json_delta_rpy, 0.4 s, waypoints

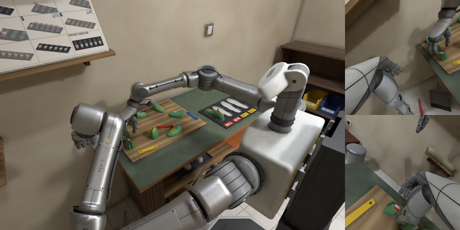R 670 197 106, -1 -1 -100, 0 100 -1, 49, tips 13 18 134, 26 83 135, 7 84 135, -11 44 71. L 521 432 248, 0 0 -100, -100 0 0, 104, tips 9 10 133, 25 -112 135, 7 -113 135, -11 -113 131. Base. Camera -76 597 761, 60 -57 -56, -70 -71 -3

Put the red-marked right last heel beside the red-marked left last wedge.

{"right": {"position": {"x": 2.2, "y": 5.2, "z": -13.3}, "rotation": {"roll": 0.5, "pitch": -0.6, "yaw": -0.1}, "thumb": {"thumb_x": -0.3, "thumb_y": -0.6, "thumb_z": -0.9}, "index": {"index_x": 0.0, "index_y": -0.2, "index_z": 0.0}, "ring": {"ring_x": 0.0, "ring_y": 0.1, "ring_z": -0.3}}, "left": {"position": {"x": -0.3, "y": -1.8, "z": 1.2}}}
